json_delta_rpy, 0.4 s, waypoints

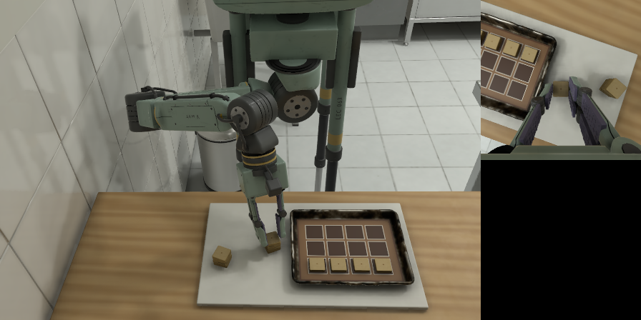R 620 -54 58, 35 12 -93, 33 -94 0, 28. Camera 1178 -46 772, -73 -7 -68, -5 100 -6

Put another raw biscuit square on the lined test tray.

{"arm": {"position": {"x": 1.1, "y": 44.5, "z": 24.8}, "rotation": {"roll": 0.1, "pitch": 0.0, "yaw": -4.6}, "grip": 0.21}}
